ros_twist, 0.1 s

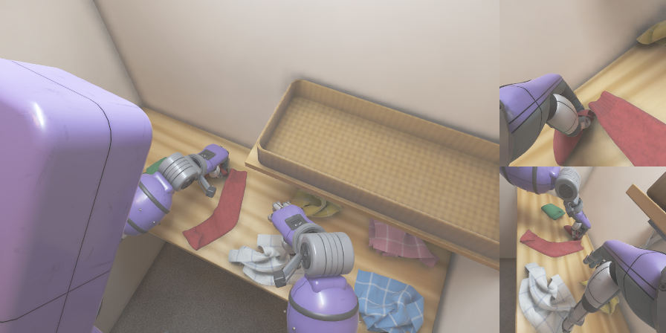R 380 -131 963, 0 0 -100, 65 76 0, 96, tips 15 -12 123, 21 106 124, 4 107 125, -13 107 122. L 528 124 824, 9 -1 -100, -99 7 -9, 0, tips 16 -41 123, 17 -56 124, 7 -45 63, -10 -43 55. Base. Camera 132 -212 1748, 42 26 -87, 44 -90 -5

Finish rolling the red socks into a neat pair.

right_twist: {linear: {x: 0.000, y: 0.000, z: 0.000}, angular: {x: 0.00, y: 0.00, z: 0.00}}
right_gripper: {position: 0.096}
right_thumb: {thumb_x: 0.000, thumb_y: 0.000, thumb_z: 0.000}
right_index: {index_x: 0.000, index_y: 0.000, index_z: 0.000}
right_middle: {middle_x: 0.000, middle_y: 0.000, middle_z: 0.000}
right_ring: {ring_x: 0.000, ring_y: 0.000, ring_z: 0.000}
left_twist: {linear: {x: 0.001, y: 0.020, z: 0.058}, angular: {x: 0.00, y: -0.07, z: 0.00}}
left_gripper: {position: 0.000}
left_thumb: {thumb_x: 0.000, thumb_y: 0.000, thumb_z: 0.000}
left_index: {index_x: 0.000, index_y: 0.000, index_z: 0.000}
left_middle: {middle_x: 0.000, middle_y: 0.000, middle_z: 0.000}
left_ring: {ring_x: 0.000, ring_y: 0.000, ring_z: 0.000}
cmd_vel: {linear: {x: 0.000, y: 0.000}, angular: {z: 0.00}}
